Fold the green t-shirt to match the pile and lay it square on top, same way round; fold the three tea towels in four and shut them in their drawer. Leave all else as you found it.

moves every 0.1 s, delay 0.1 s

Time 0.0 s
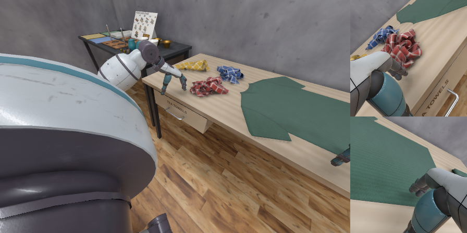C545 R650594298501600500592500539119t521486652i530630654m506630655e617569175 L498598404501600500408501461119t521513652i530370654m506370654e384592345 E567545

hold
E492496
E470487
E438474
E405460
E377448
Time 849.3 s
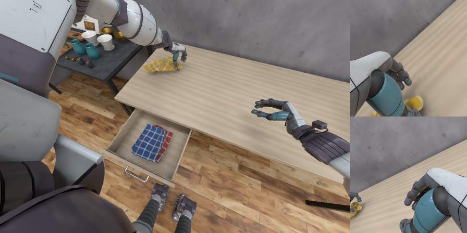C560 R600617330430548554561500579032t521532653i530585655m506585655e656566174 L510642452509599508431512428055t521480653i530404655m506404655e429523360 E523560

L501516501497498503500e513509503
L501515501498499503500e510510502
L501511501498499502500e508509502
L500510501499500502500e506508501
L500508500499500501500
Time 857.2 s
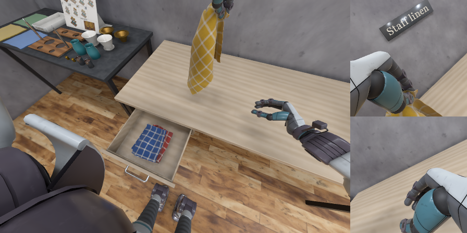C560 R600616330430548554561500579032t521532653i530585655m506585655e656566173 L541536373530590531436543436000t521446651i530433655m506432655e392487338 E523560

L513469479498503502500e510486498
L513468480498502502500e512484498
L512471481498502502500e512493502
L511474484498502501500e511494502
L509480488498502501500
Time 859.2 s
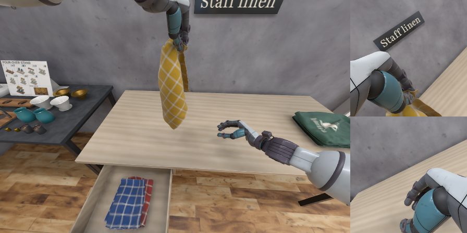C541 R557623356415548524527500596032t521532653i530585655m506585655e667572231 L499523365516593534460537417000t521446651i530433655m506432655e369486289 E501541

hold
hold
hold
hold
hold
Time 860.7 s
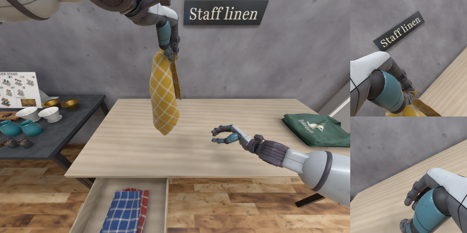C540 R555623356415548522526500597032t521532653i530585655m506585655e667573234 L496524364516593534461537416000t521446651i530433655m506432655e367486286 E500540

hold
hold
hold
hold
hold
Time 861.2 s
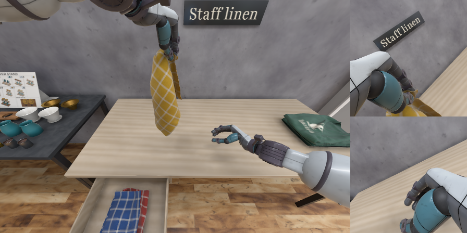C540 R555623356415548522526500597032t521532653i530585655m506585655e667573234 L496524364516593534461537416000t521446651i530433655m506432655e367486286 E500540

hold
R495498493501501502500
R490496485501501504500
R484495478501502506500
R479494475501502508500
R475494473501502509500 L500500500500500501500
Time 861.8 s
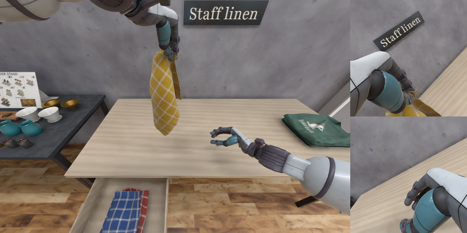C540 R549622350413542525528501596032t521532653i530585655m506585655e665580227 L496524365516593534461537416000t521446651i530433655m506432655e367486286 E500540

R472493474502502510500
R471493476502503511500
R471494479502503511500
R471494483502503511500e475548479
R472495488502503511500
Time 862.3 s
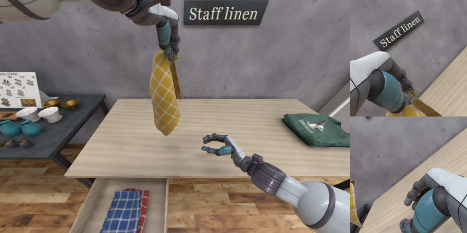C540 R535617337408524530532504595032t521532653i530585655m506585655e655603214 L496524365515593534461537416000t521446651i530433655m506432655e368486286 E500540

R473496493502503511500
R474496498502503511500 L500499500
R475498503502503512500
R475498508502503513500
R473499512502503513500
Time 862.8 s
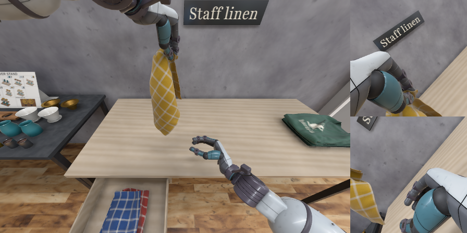C540 R521614336407503536536508593032t521532653i530585655m506585655e634629207 L496523364515593534461537416000t521446651i530433655m506432655e368486286 E500540

R470500514502504514500
R468501514502504514500e433545494
R467500514502504514500e431539495
R469497514501503510500e443529503
R470496513
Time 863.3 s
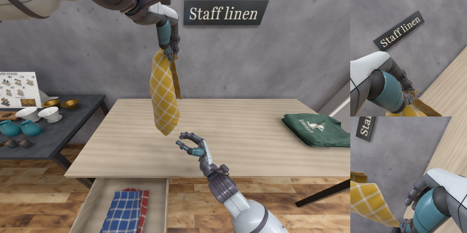C540 R504613344411479541539514591032t521532653i530585655m506585655e601651206 L496523365515593534461537416000t521446651i530433655m506432655e368486286 E500540

R474494513
R478493512
R482495509
R487497505
R493498502
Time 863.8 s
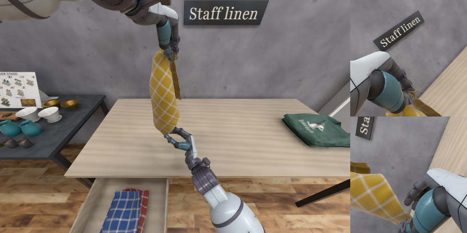C540 R492610350412477542540514591032t521532653i530585655m506585655e590655214 L496524364515593534461537416000t521446651i530433655m506432655e368486286 E500540

R498499501
hold
hold
hold
hold
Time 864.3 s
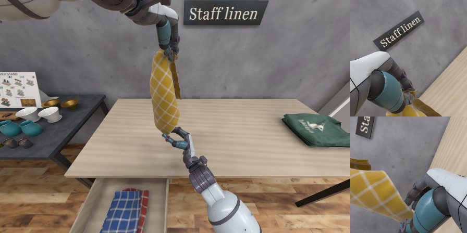C540 R491609350412478542540514591032t521532653i530585655m506585655e590656215 L496524364515593534461537416000t521446651i530433655m506432655e368486286 E500540

hold
hold
hold
hold
hold
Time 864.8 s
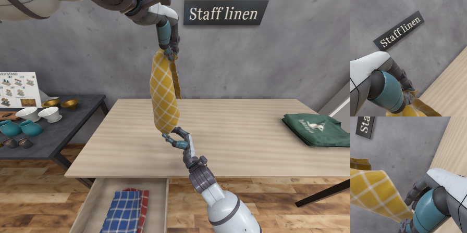C540 R491609350412478542540514591032t521532653i530585655m506585655e590656215 L496524364515593534461537416000t521446651i530433655m506432655e368486286 E500540

hold
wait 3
Rt500501500m500499500
R499500500t500504500i500496500m500496500
Rt501505499i500497499m500498499
R498500500t502517496i500489497m500494498
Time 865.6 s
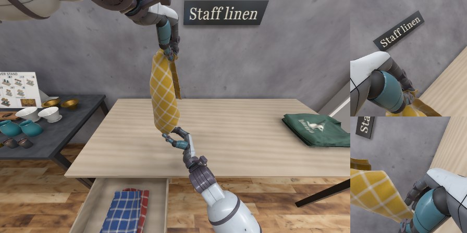C540 R490609350412478542540514591027t521535653i530583655m506582655e590656215 L496524364515593534461537416000t521446651i530433655m506432655e368486286 E500540

R498501501t500501500i500498500m500497500
Rt499499501i500499501m500496501
R499500501t499497502i500500502m500497501
R498500501t500501501i500497501m500495500
Rt500504500i500495500m500495500
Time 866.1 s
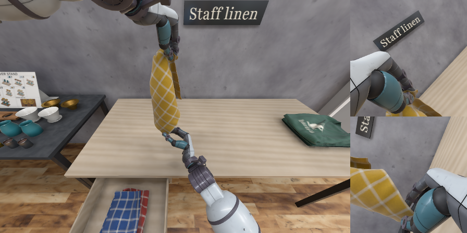C540 R490609350412478542540514591017t521540653i530578655m506577655e589656215 L496524364515593534461537416000t521446651i530433655m506432655e368486286 E500540

R498500500t500505500i500494500m500495500
Rt500505500i500494500m500495500
R499500501t500504500i500494500m500495500
Rt500504500i500493500m500495500
Rt500504500i500493500m500494500
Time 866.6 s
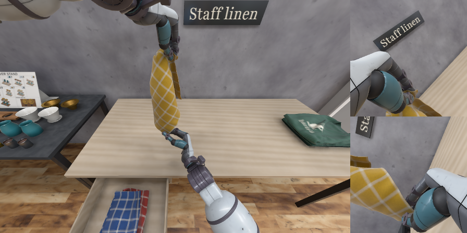C540 R489609351412478542540514591002t522546653i530569655m506568655e588656216 L496524364515593534461537416000t521446651i530433655m506432655e368486286 E500540

Rt500504500i500493499m500494500
Rt500505500m500494500
Rt500507499
Rt501515495i499487495m500495497
Rt503529488i498478491m501490494
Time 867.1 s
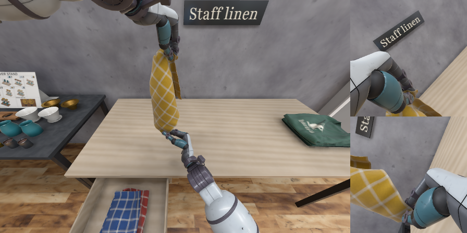C540 R489610351412478542540514591000t521548654i530565656m506562656e588656216 L496524364515593534461537416000t521446651i530433655m506432655e368486286 E500540

Rt506541479i497469485m502486491
Rm502487493
hold
Rm503491495
Ri497472486
